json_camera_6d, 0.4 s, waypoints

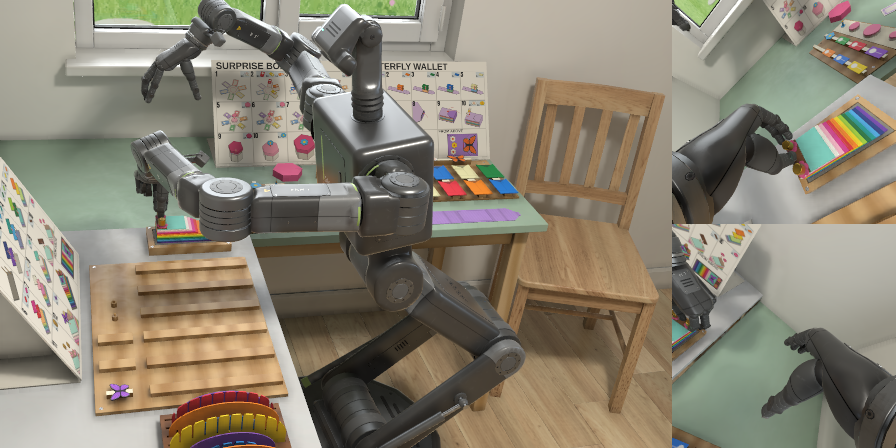R -389 -304 2053, -10 86 50, -94 8 -33, 96, tips 15 -12 123, 21 106 124, 4 106 125, -13 107 122, -28 104 102. L -397 -33 1948, -10 86 50, 18 51 -84, 18, tips 16 -30 125, 24 -63 126, 6 -63 125, -10 -42 57, -22 -41 52. Base. Camera 1060, 10 -86 -50
{"right": {"position": [-0.389, -0.304, 2.053], "rotation": [0.327, 0.502, -0.800, -0.940, 0.084, -0.331], "gripper": 0.096, "thumb": [0.015, -0.012, 0.123], "index": [0.021, 0.106, 0.124], "middle": [0.004, 0.106, 0.125], "ring": [-0.013, 0.107, 0.122], "little": [-0.028, 0.104, 0.102]}, "left": {"position": [-0.397, -0.033, 1.948], "rotation": [0.979, -0.009, 0.203, 0.180, 0.505, -0.844], "gripper": 0.018, "thumb": [0.016, -0.030, 0.125], "index": [0.024, -0.063, 0.126], "middle": [0.006, -0.063, 0.125], "ring": [-0.010, -0.042, 0.057], "little": [-0.022, -0.041, 0.052]}, "base": [0.000, 0.000, 0.000]}

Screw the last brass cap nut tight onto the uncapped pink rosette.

{"right": {"position": [-0.389, -0.304, 2.054], "rotation": [0.327, 0.503, -0.800, -0.940, 0.083, -0.331], "gripper": 0.096, "thumb": [0.015, -0.012, 0.123], "index": [0.021, 0.106, 0.124], "middle": [0.004, 0.106, 0.125], "ring": [-0.013, 0.107, 0.122], "little": [-0.028, 0.104, 0.102]}, "left": {"position": [-0.396, -0.034, 1.949], "rotation": [0.696, -0.301, 0.652, 0.711, 0.411, -0.570], "gripper": 0.020, "thumb": [0.015, -0.029, 0.124], "index": [0.024, -0.065, 0.125], "middle": [0.006, -0.065, 0.125], "ring": [-0.010, -0.041, 0.064], "little": [-0.021, -0.040, 0.058]}, "base": [0.000, 0.000, 0.000]}
